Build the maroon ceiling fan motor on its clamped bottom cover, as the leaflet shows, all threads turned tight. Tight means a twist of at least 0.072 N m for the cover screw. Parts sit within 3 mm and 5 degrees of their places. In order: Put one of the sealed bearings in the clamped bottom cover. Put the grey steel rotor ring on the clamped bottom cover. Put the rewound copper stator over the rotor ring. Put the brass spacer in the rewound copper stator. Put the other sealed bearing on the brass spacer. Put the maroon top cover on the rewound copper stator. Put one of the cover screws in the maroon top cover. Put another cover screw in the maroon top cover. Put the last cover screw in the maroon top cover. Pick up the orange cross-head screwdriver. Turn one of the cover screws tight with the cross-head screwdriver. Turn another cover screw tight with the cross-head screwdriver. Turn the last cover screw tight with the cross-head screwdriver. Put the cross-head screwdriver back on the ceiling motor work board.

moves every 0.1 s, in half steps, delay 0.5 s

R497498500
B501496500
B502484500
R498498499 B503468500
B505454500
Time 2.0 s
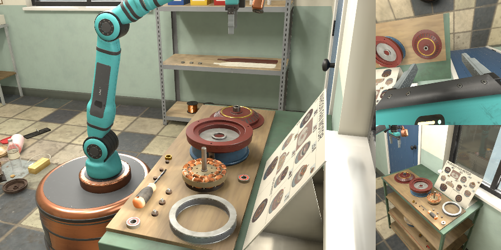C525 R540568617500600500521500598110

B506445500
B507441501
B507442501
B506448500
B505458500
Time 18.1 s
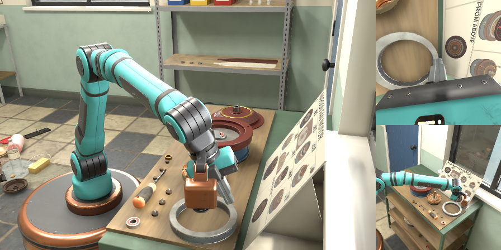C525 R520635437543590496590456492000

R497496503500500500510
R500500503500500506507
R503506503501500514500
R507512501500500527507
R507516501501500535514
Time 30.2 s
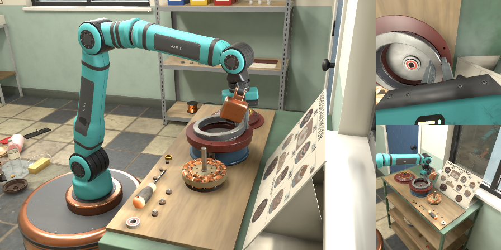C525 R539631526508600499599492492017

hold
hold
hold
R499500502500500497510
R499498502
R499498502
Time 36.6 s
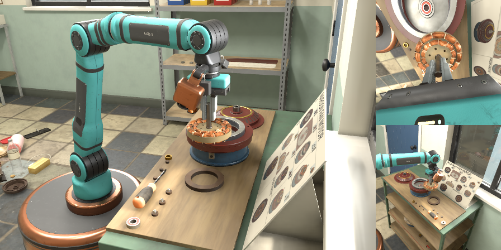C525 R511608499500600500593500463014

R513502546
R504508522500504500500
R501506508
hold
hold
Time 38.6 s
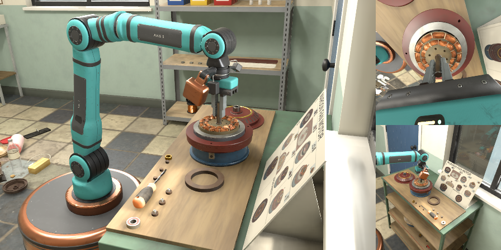C525 R520620528500600500582500443014

hold
R497496503500500500512
R497494503
hold
hold
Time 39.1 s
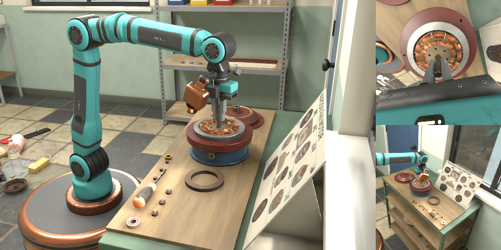C525 R520622528500600500582500443014

hold
R499498502
hold
hold
hold
R499472502
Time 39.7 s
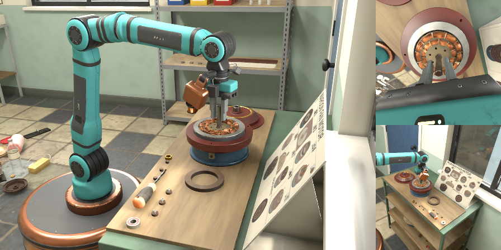C525 R520622528500600500582500443026

R496446502
R480416499
R457408494500500500503
R420432486
R391468479
R371508475
R372530476
R384558478
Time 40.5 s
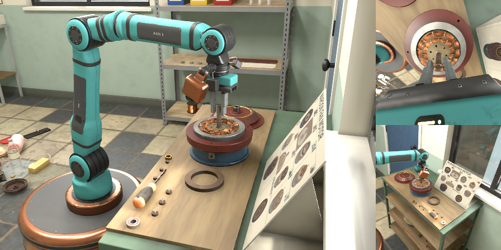C525 R519615528500600500582500443026

R401582483499500502503
R422606486
R438616489
R454614492
R464600495
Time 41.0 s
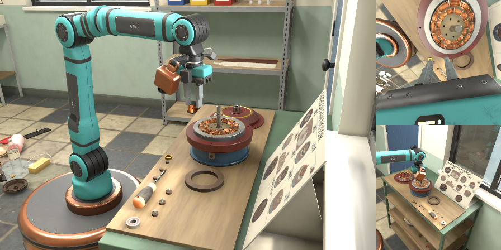C525 R497609523500600501582500443029

R480576499
R490552499
R496526502
hold
hold
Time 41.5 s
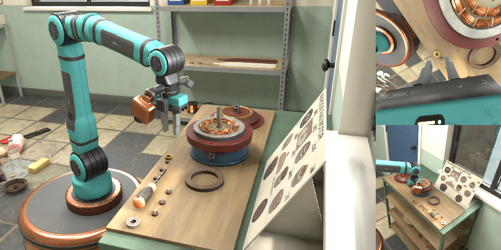C525 R480631519500600500582500443032

hold
hold
R500510500
R500524500
R500538500
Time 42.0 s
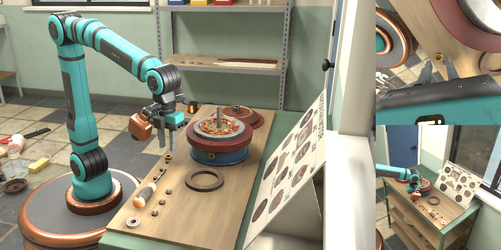C525 R478643519500600500582501443032

R500542500
R499534502
R499524502
hold
hold
hold
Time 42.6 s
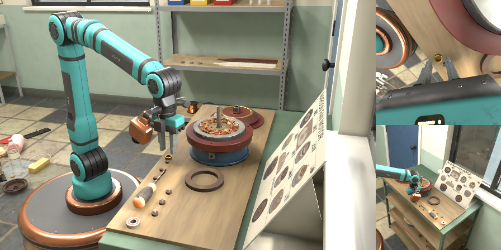C525 R478646519500600500582500443032

R499498502
hold
hold
hold
R499498502501500498468
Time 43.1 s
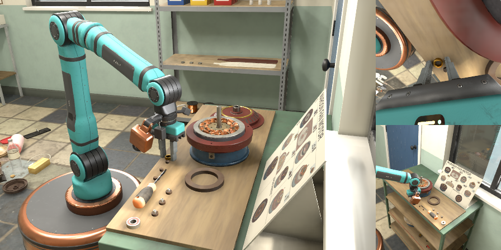C525 R478652518500600500582500443032

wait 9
R499476502
R500452503
R509416505
R523396507
R546390514
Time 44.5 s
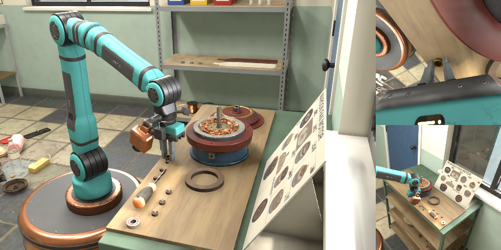C525 R478652518500600501582500443021

R566394518
R581400520500500500500
R585402521
R585404521
R587406522
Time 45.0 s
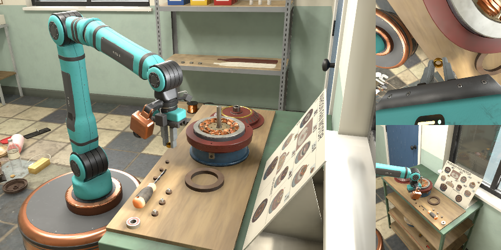C525 R480638519500600500582500443021

R591412523
R595422525
R594450523
R585480521
R558506516
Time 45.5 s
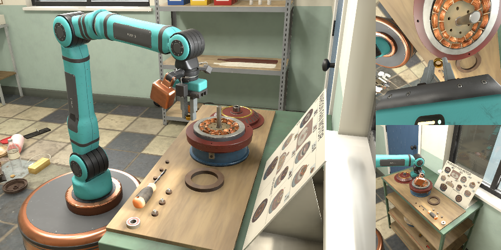C525 R498616523500600500582500443021

R529520509
hold
R500508503
hold
hold
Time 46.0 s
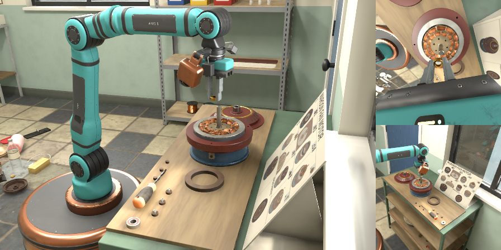C525 R518605527500600500582501443021

hold
R499504502
R500512503
R499516504
R499516504
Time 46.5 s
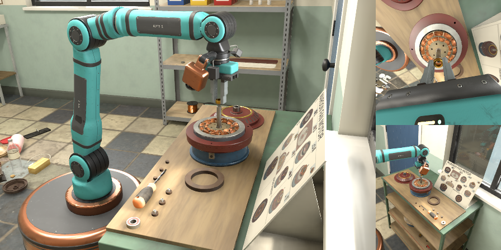C525 R520607528500600501582500443021

R497516503
R499518502
R499532502
R499542502
R497550503
R497552503
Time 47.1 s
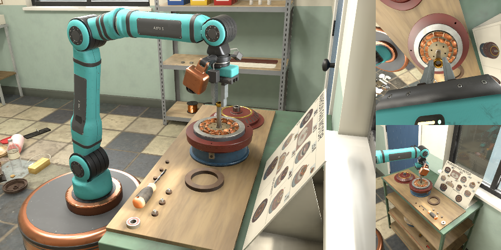C525 R520610528500600501582500443021

R499548502
R499542502
R500530503
R499522504
hold
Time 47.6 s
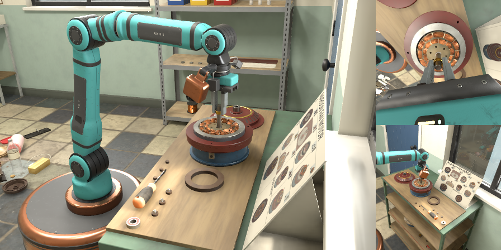C525 R520618528500600501582500443021

hold
R499498502
hold
hold
R500494503500500500511
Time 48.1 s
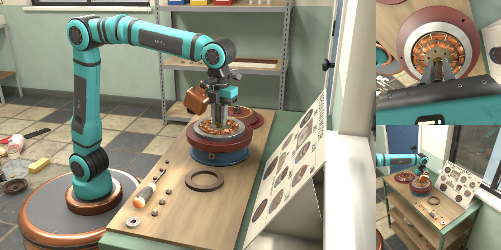C525 R520627528500600500582500443021

hold
R497492503
hold
hold
R499498502
hold
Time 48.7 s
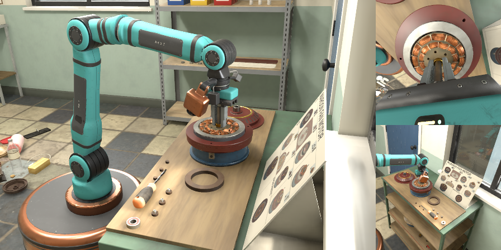C525 R520628528500600500582500443029

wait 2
R499472502
R496450499
R481440476
R461454447498500499503
R445480417
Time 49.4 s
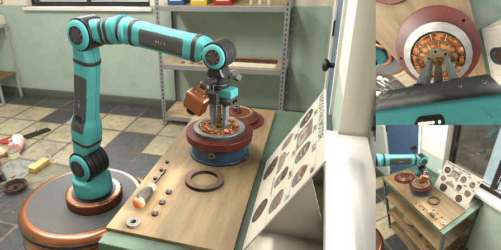C525 R520627528500600501582500443032

R432504401
R427518394
R424524392
R424524392
R424524392499500502503
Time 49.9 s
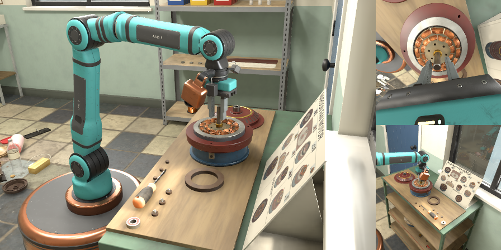C525 R518619524500600500582500443035

R424524392
R424524392499500502503
R424524392
R426524393
R426524393
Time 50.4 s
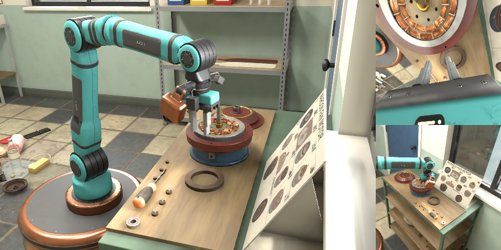C525 R502622501501600501582500443035

R426524393497500500503
R426524390
R426524393
R427524392
R427524394
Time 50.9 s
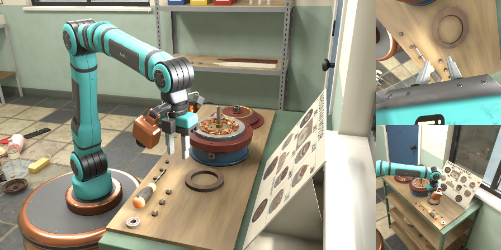C525 R486628477500600501582500443039

R434528405
R445532423
R465534451
R483530477
R494520495
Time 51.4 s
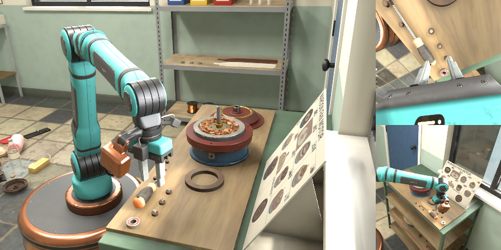C525 R470634453500600500582500443042

hold
hold
hold
hold
hold
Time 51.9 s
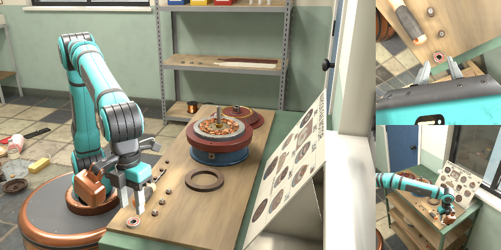C525 R460642437500600500582500443042

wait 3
R499508502
R498522499
R498536499
R498540499
R499532502
R499522502
hold
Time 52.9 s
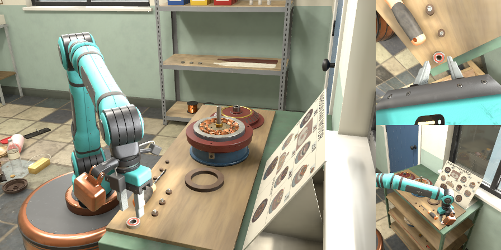C525 R460643437500600500582500443042

hold
hold
hold
R499498502
R497500503
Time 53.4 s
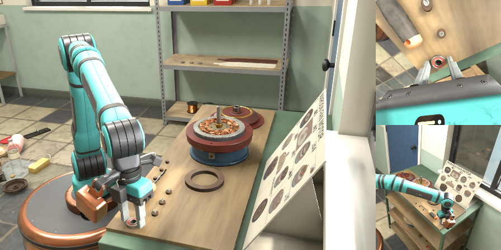C525 R460651436500600500582500443042

hold
hold
R499496502
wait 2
R499496502500500500460
R499496502500500500460
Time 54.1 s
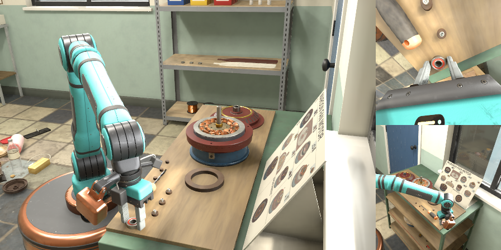C525 R460652436500600500582500443042

R499498502500500500467
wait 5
R499472504
R503446508
R519424535
R540420564
R556424591
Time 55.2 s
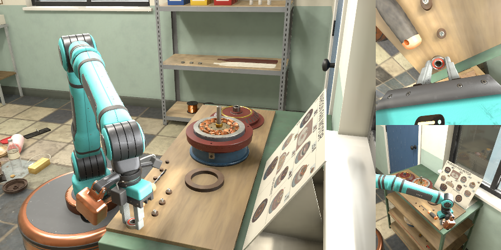C525 R460652436500600500582500443033

R565430602
R567436606
R567436606
R567436606
R567436606
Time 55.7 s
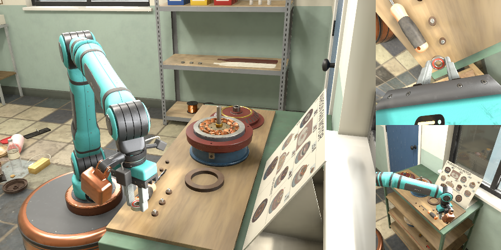C525 R464640443500600500582500443033

R568438607
R568438607
R568436607
R567436606
R567436606
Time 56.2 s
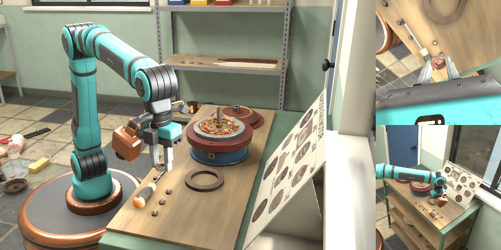C525 R479626466500600499582500443033

R567440609
R569450610
R572458613
R573470614
R575482615
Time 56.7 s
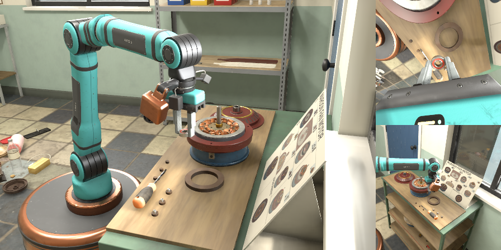C525 R494613489500600499582500443033

R568494607
R559502594
R538514563
R521522534
R505518512
